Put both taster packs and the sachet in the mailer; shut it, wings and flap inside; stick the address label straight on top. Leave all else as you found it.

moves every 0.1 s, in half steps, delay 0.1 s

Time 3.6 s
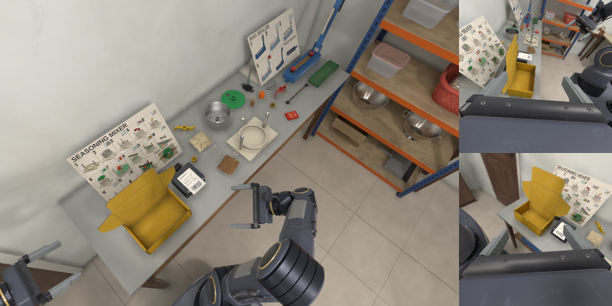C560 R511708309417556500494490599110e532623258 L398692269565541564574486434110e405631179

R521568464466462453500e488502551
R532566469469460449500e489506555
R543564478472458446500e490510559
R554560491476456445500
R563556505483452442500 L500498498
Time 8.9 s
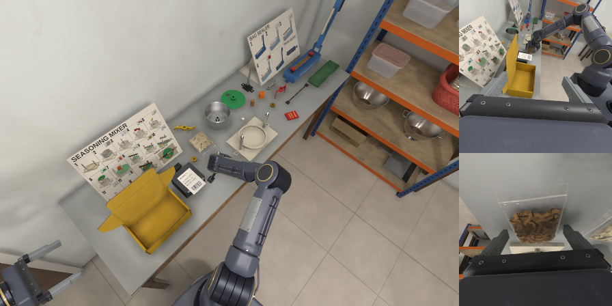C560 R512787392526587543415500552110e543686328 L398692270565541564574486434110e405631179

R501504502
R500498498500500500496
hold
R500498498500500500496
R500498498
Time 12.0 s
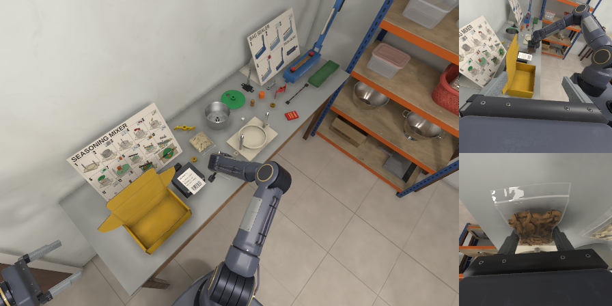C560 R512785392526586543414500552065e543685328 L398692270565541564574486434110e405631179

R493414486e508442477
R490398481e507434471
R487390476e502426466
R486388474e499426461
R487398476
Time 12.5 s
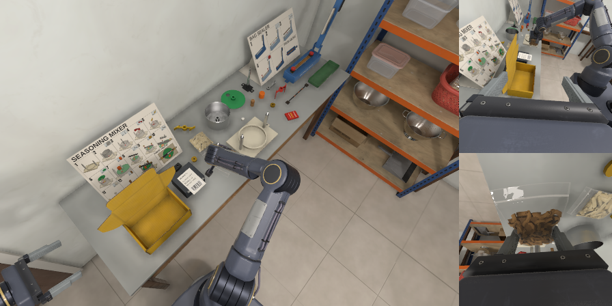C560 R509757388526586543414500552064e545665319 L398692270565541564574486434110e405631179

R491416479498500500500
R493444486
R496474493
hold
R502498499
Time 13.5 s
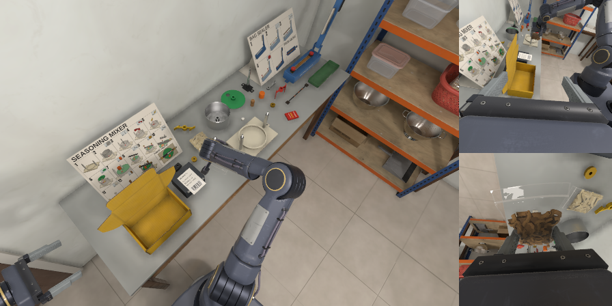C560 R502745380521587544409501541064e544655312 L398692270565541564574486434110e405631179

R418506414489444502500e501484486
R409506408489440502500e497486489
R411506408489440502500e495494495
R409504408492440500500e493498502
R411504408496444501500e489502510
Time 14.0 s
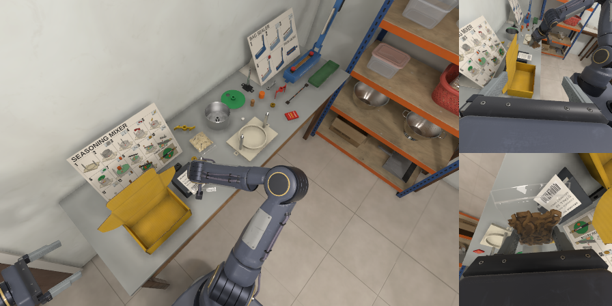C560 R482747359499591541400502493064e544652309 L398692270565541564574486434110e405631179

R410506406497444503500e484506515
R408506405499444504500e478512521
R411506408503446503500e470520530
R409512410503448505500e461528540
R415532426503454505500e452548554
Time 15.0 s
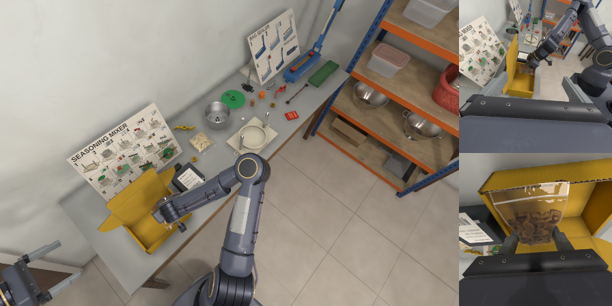C560 R440769328468590530432500427064e523677331 L398692269565541564574486434110e405631179

R484576517500500500500
R492562508
R497548503
R500532500500500500524
R502516499
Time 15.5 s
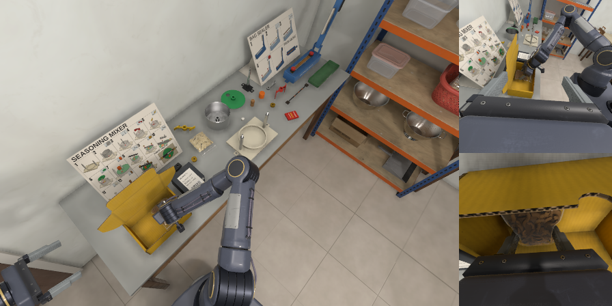C560 R437785331468590530432500427064e519691335 L398692269565541564574486434110e405631179

hold
hold
R500498498
hold
hold
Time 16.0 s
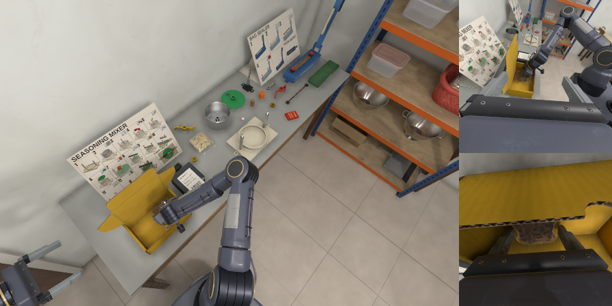C560 R437785330468590530432500427088e519691335 L398692269565541564574486434110e405631179

hold
R505474495
R511448490
R516424485
R517410481e527424476
R515402479502500500500
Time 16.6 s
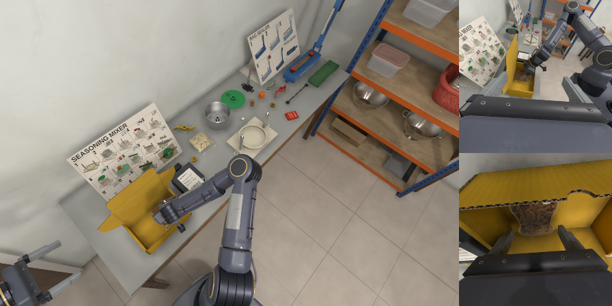C560 R440773329468590530432500427088e523678332 L398692270565541564574486434110e405631179

R512400478501498502496
R504392474503494505500
R497388470505492505500e526414445
R489400469505492505496e521432449
R488422474505492505500e514452460
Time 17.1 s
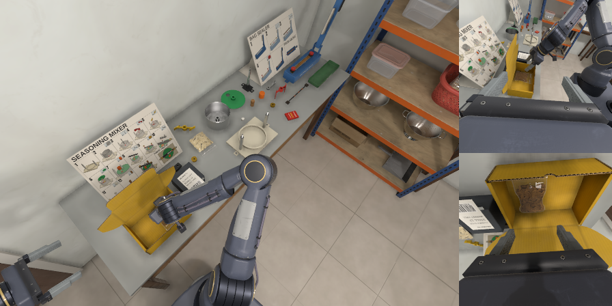C560 R441745322464588531435500424081e530655318 L398692269565541564574486434110e405631179

R491456485
hold
hold
hold
hold
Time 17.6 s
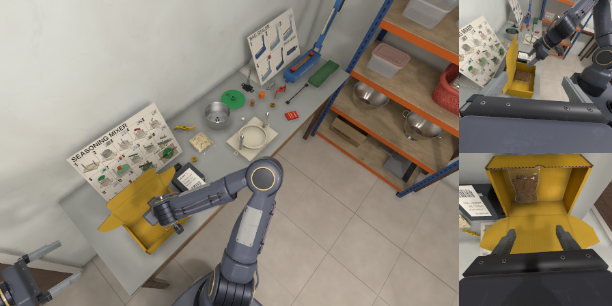C560 R439738320461587531437500422081e531652316 L398692269565541564574486434110e405631179

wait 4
B500498500
B498490499
B497480498
B495469496
R507500504 B493460495
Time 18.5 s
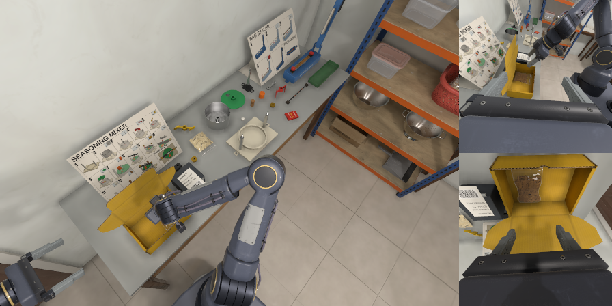C560 R444738323462587532437500423081e537652320 L403692273565541564574486434110e411631184

B492450494
B491443494
B490439493
B489435492
B489433492
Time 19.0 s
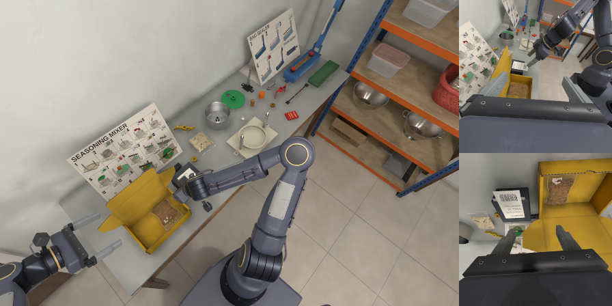C560 R469738344462587533435500424081e564652340 L426692295566541562572486432110e434631207

B489434493
B490436493
B490440493
B491444493
R500498498 B492452494
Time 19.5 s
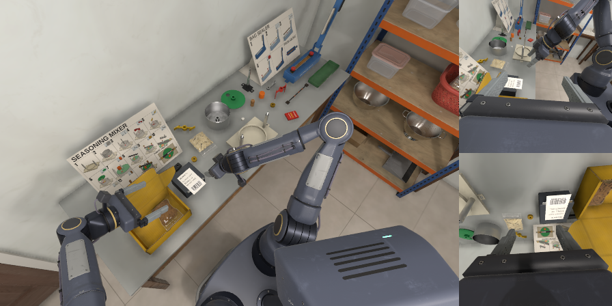C560 R499738368463587533433500426081e593652360 L455692320568541560570486430110e460631231

B494462495
B495471497
B497480498
hold
hold
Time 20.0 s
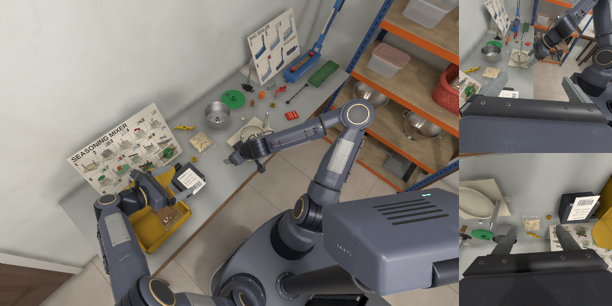C560 R514738379463587534432500427081e605652368 L470692332569542559569486429110e470631240

hold
hold
hold
hold
hold
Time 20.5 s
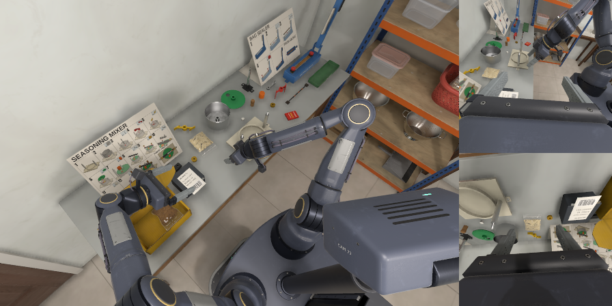C560 R514738379464587534432500427081e605652368 L470692331569541559569486429110e470631240

hold
R524504518500504500500
R552510541502506500500
R577514562501510502500e560496465
R591518576501512502500e565500462
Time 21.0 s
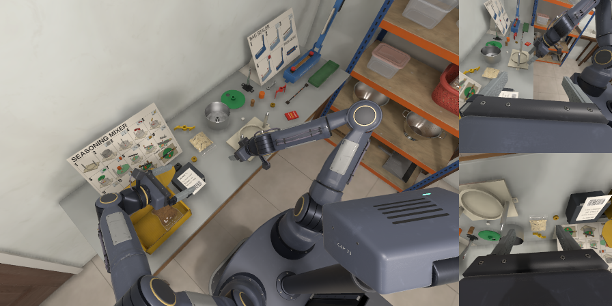C560 R523740387465586536429500430081e613651363 L469692331569541559569486429110e470631240

R597520582502512500500e560504463
R599520584504512501500e556508466
R599518584504512501500e550512473
R595518581502514500500e544518480
R599520582502514500500e543526484
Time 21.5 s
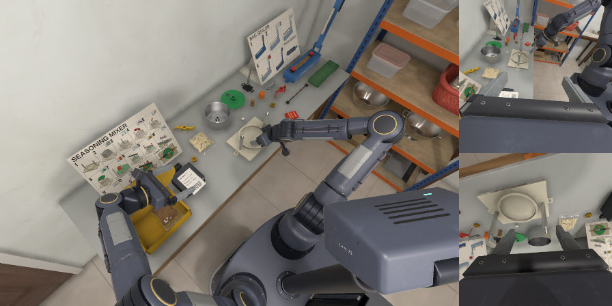C560 R549746409468585541421500438081e627654355 L469692331569541559569486429110e470631240

R598520580503512503500e544534488
R597518582504512501500e543540492
R599520582504514501500e542548498
R595518581504514501500e537552501
R599518582502514500500e536558503
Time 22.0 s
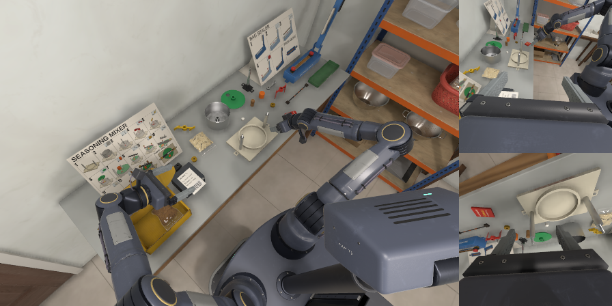C560 R576751432472584547414500448081e639666353 L469692331569541559569486429110e470631240

R598518580502512500500e529562507
R597520582504512501500e524564510
R595524581504514501500e517568516
R590532580502514500500e509572523
R565550570502510500500
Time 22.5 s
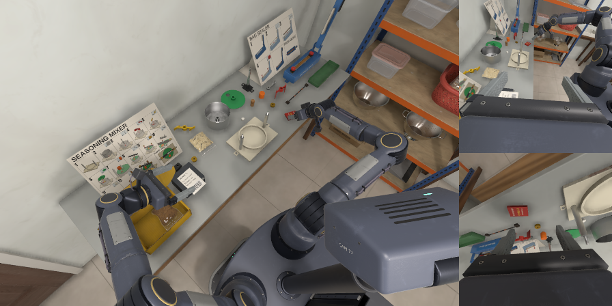C560 R601759454477583551409500459081e645685357 L470692331569541559569486429110e470631240

R536568556502506500500
R513568540
R498554524
R496530509
R496508501
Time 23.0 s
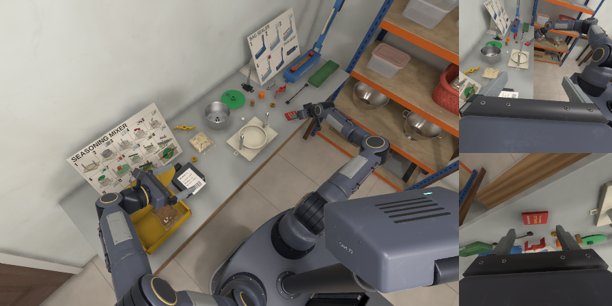C560 R606774464478583551408499461081e642698363 L469692331569541559569486429110e470631240

hold
hold
hold
hold
R499494498
hold
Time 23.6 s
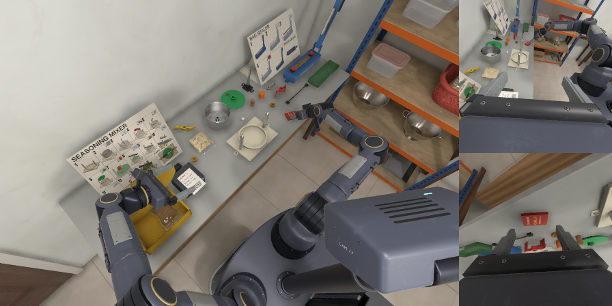C560 R606774464478583552408500461081e642698364 L470692331569541559569486429110e470631240

hold
hold
R494514507502502500500
R491532518
R490540524500504500500e480542524
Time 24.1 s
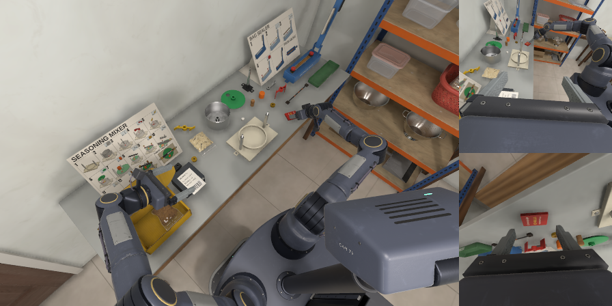C560 R604778466478582552408500462081e640701366 L470692331569541560569486429110e470631240

R492538523
R492538523500504500500
R490536522502504500496
R494524515
R498514508
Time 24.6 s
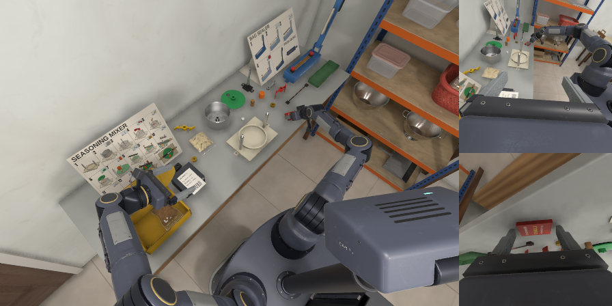C560 R602788473479582553407499465077e634710371 L469692331569541559569486429110e470631240

R500504502500500498496
hold
R500498498500500500496
hold
R500498498500500500497
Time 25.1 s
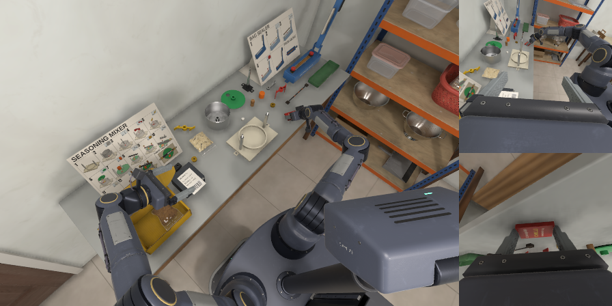C560 R602789473480582553407500464069e633711372 L470692331569541559569486429110e470631240

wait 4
R500498498
R500498498500500500503
hold
hold
hold
R500498498502500500497
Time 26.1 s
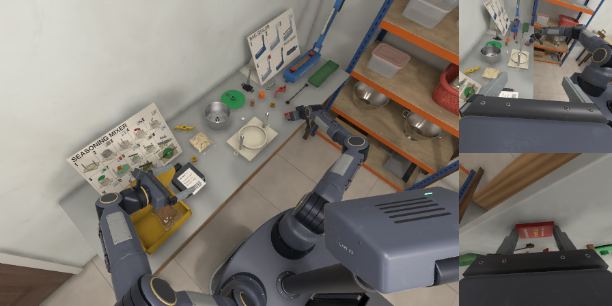C560 R602789473480583553407500464069e633711372 L470692331569541559569486429110e470631240

hold
R500498498500500500500
R500498498500500500509
hold
R500498498500500500506
hold
R500498498500500500506
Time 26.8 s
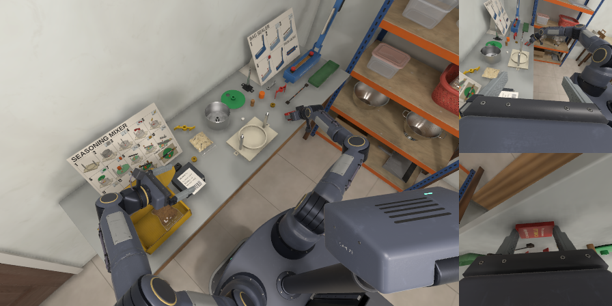C560 R602789473480582553407500464068e633711372 L470692331569541559569486429110e470631240

hold
R500498498500500500496
hold
R499498498500500500496
hold
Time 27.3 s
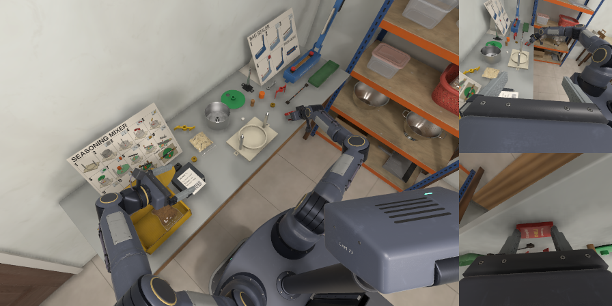C560 R602789473480582553407500464056e633711372 L470692331569541559569486429110e470631240

R499498498500500500496
hold
R500498498500500500496
hold
R500498498502500500496
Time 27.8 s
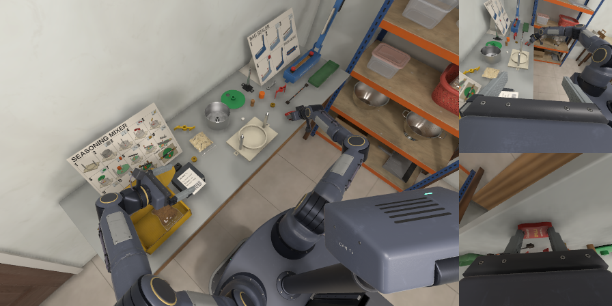C560 R602789473480583553407500464049e633711372 L470692331569541559569486429110e470631240

hold
R500498498500500500496
hold
R500498498500500500496
hold
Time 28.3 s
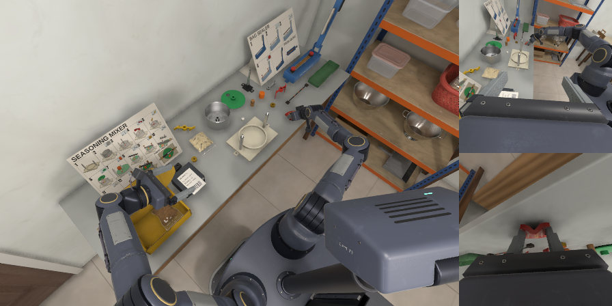C560 R602789473480582553407500464037e633711372 L470692331569541559569486429110e470631240

R500498498500500500496
hold
R499498498500500500496
hold
R499498498500500500496
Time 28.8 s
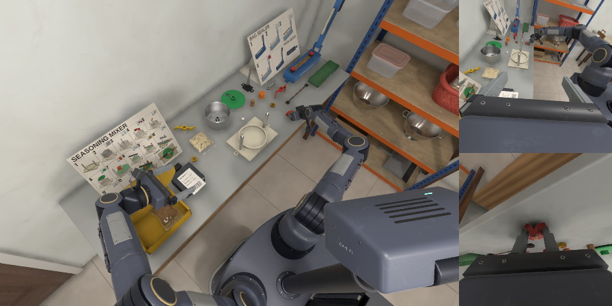C560 R602789473480582553407500465029e633711372 L470692331569541559569486429110e470631240

hold
R500498498500500500496
hold
R500498498500500500496
hold
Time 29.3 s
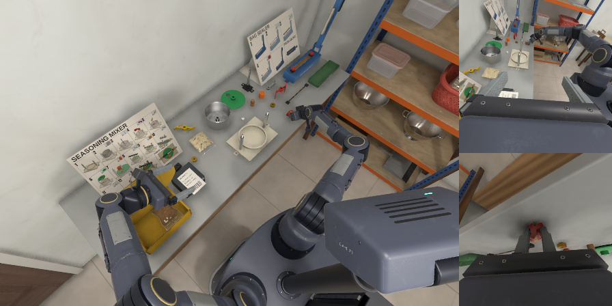C560 R602789473480583553407500464018e633711372 L470692331569541559569486429110e470631240

R499498498502500500496
hold
R500498498500500500497
hold
R500498498500500500497
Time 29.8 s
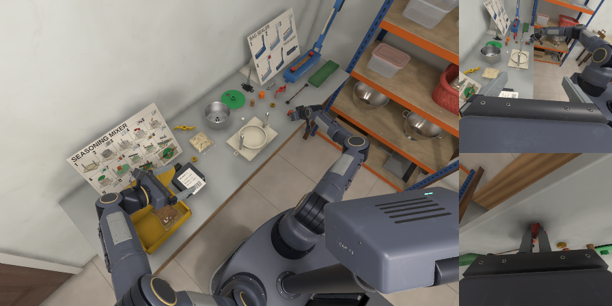C560 R602789473480582553407500464011e633711372 L470692331569541559569486429110e470631240

hold
R500498498500500500497
hold
R500496498
R499480498
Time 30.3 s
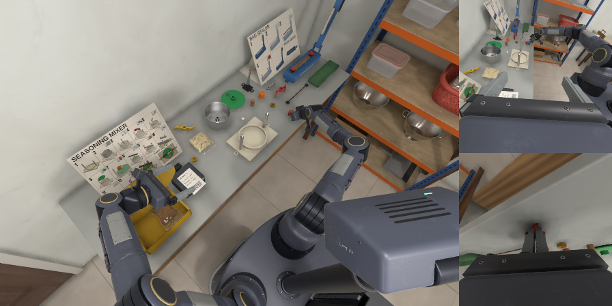C560 R602789473480582553407500464003e633711372 L470692331569541559569486429110e470631240

R499460496
R502436492500500500506
R505414487e518448486
R507396481e523434475
R507388471e524426469
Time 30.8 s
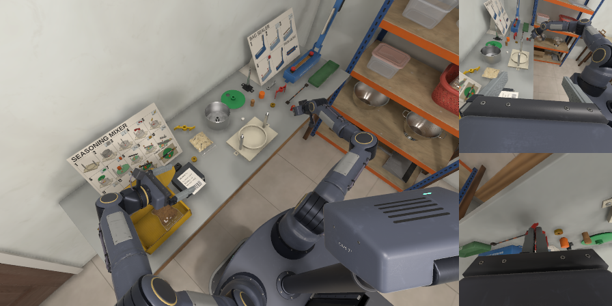C560 R603771471480582553406500465003e637698368 L470692331569541559569486429110e470631240

R497382462500498500500e521418464
R482392454500496500500e515422463
R459414442500494500500e509426465
R435434430498490500500e502430467
R416460424498488500500e494438476
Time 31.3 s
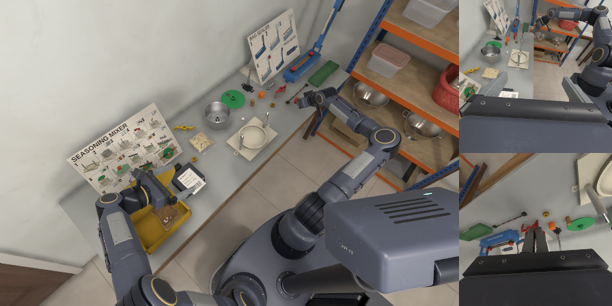C560 R596746458478583552408501461003e641677359 L470692331569541559569486429110e470631240

R406480421498488500500e485446484
R404490423498486500500e480452491
R403492425498486500500e474456498
R402492422496486499500e468458503
R400492422496488499500e466460504
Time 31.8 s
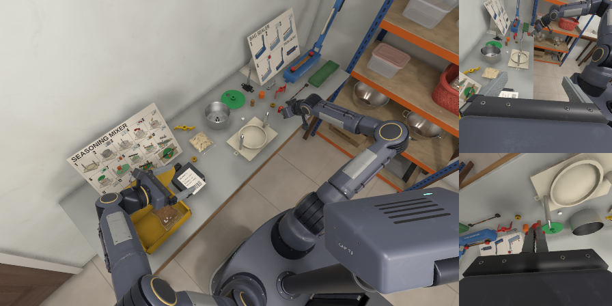C560 R570742438473584548413501450003e634663356 L470692331569541559569486429110e470631240

R404490423498488500500e463464507
R402490420498486500500e458466510
R402490420498486500500e457472514
R406492423498488500500e456480518
R404492423498488500500e453486523
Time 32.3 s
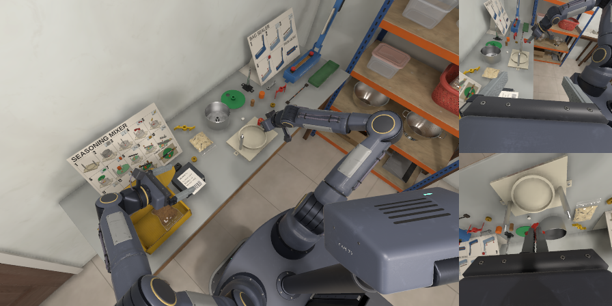C560 R544740417469585543419501441003e623654359 L469692331569541559569486429110e470631240

R406492423498486500500e452494529
R406492423498486500500e449500533
R404492423498488500500e443504538
R402490422498488500500e436510542
R409490426499488498500e435512540
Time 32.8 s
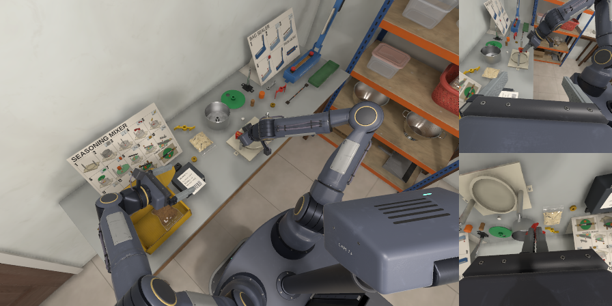C560 R518739398465586538427500432003e609654368 L469692331569541560569486429110e470631240

R422492433498488500500e436514534
R439494448498490500500e448512526
R468496472
hold
hold
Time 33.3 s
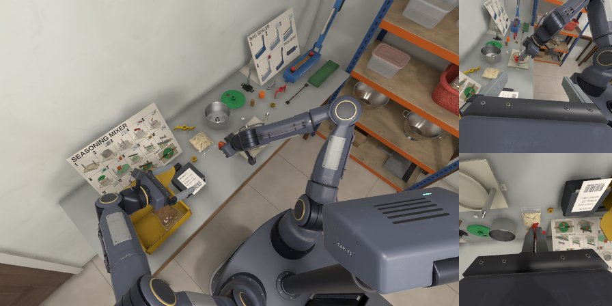C560 R505738387464587535431500427003e598656373 L469692331569541560569486429110e470631240

hold
hold
B498503500
B491512500
B481524500
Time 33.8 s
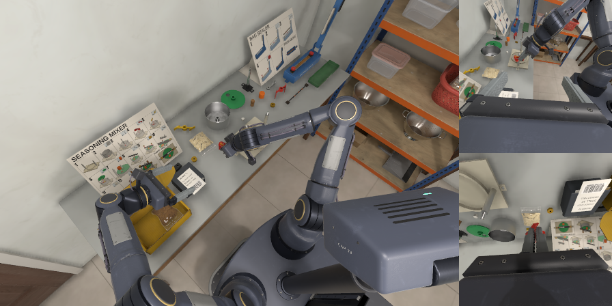C560 R504738385464587534431500427003e598656371 L469692330569542559569486429110e470631237

B473534501
B470539501
B472536501
B477530501
B487517501
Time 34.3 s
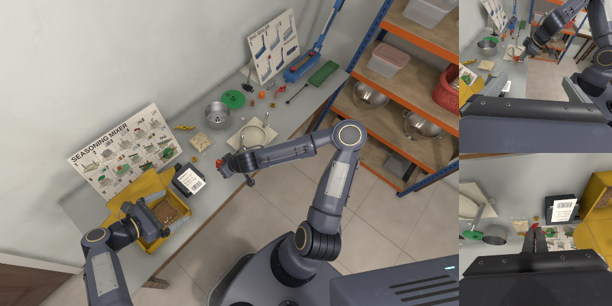C560 R502737360464586535432501427003e595656348 L467692304569541560570487429110e468631214

hold
hold
hold
hold
hold
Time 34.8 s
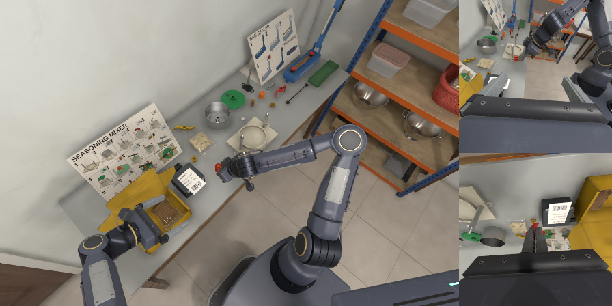C560 R501738360463587534432500427003e595656346 L467692304569541560570486430110e468631213

hold
hold
hold
L501502496
L502510492497502503500
L501522486496504507500
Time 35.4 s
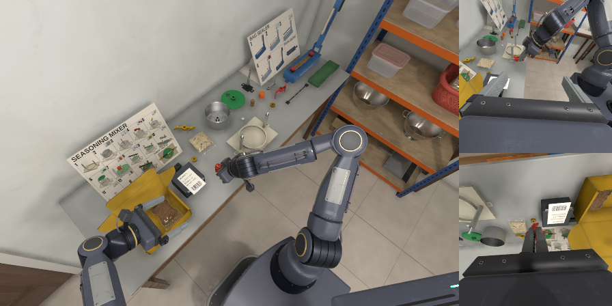C560 R502738359463587534432500427003e595656346 L467693303569542559569486429110e468631212

L501534480493508511500e489506495
L499546471490510514500e483508492
L496556464489512520500e483508492
L496562458488516522500e485510492
L492568451487520526500e482512491
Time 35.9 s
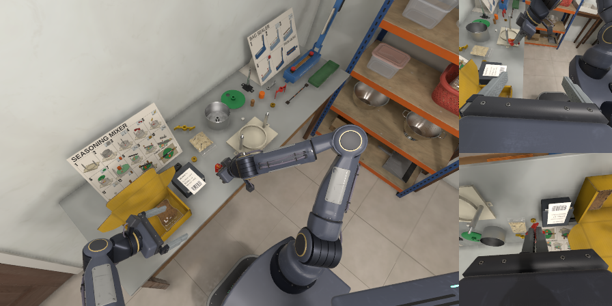C560 R502738359463587534432500427003e595656346 L466706295567557548564490423110e464633211

L489572446487522530500e480512489
L484576440488524532500e479512487
L476576437489528534500e477516484
L471574435491532537500e476516480
L464568438492534539500e477516478
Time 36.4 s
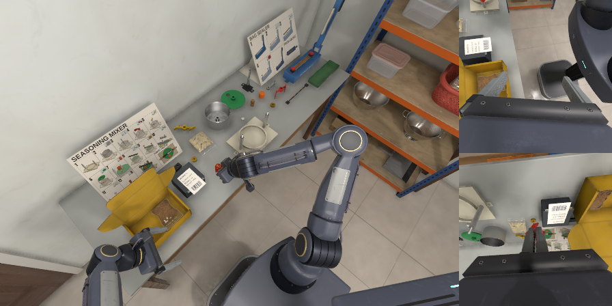C560 R502738359463587534432500427003e595656346 L460726280555579526545498411110e458636206

L456566438496538542500e477518476
L450558444498538543500e480518474
L444550451500540543500e480518472
L440542459504542544500e481518469
L438532468506542543500e483518467
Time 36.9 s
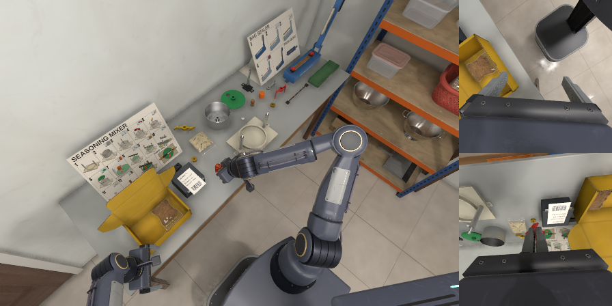C560 R502737359463587534432500427003e595656346 L446742266526596511508509401110e453641198

L436522476506542543500e485518468
L437514487508540543500e487518468
L440506493510540544500e490516467
L445496499510540542500e492516467
L447488506509538539500e494516468
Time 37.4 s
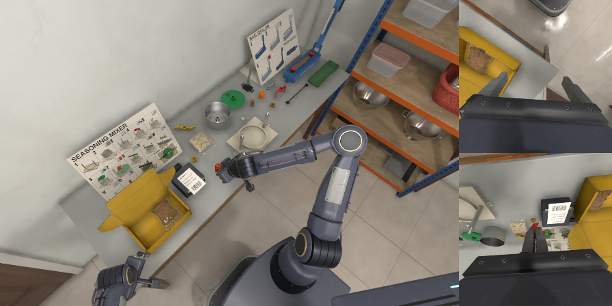C560 R501737359463587534432500427003e595656346 L430745263492599515466512407110e450646189

L453484509510534535500e496514472
L460482511510530533500e498512475
L469480511509528531500e497510477
L472478512508524527500e497512479
L479480511507520522500e498510483
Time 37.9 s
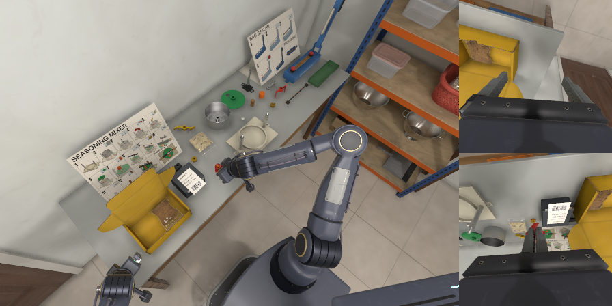C560 R502737359463587534432500427003e595656346 L419740266470591528439505421110e449649182

L484482508504516517500e499508485
L490484506503512513500e500504490
L493490502502506509500e499502494
hold
hold
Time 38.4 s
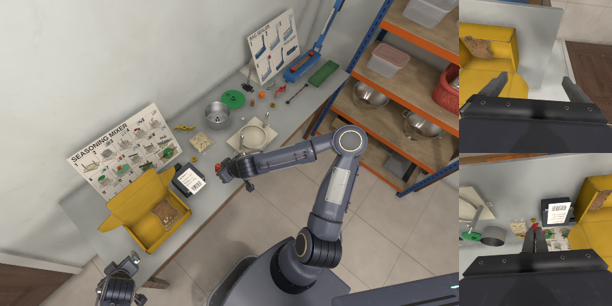C560 R501737359463587534432500427003e595656346 L416737268464587534432500427110e449650180

hold
hold
L502498499
L503498497
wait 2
R497498495 L502498499
R476502482
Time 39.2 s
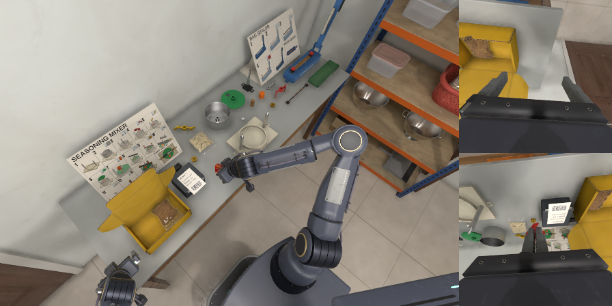C560 R501738359464587534432500427003e594656346 L416737268464587534432500427110e449650180

R447508462498500500500
R419514445499500498500e404530532
R403516435499500498500e382538529
R398518430497500497500e374540518
R398518428e371538503
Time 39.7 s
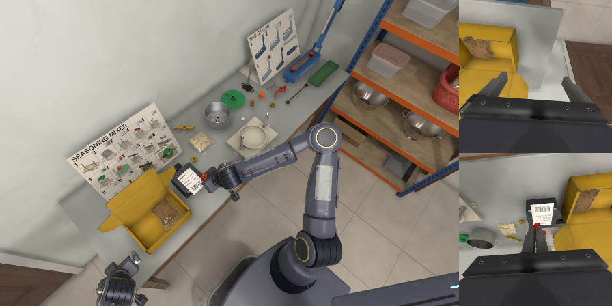C560 R482741347465588533432500427003e569664353 L416737268464587534432500427110e450650180

R396518429498500500500e372538491
R394518429499500498500e373538479
R397520432497500497500e379538466
R399524434e388542460
R409544451498500500500
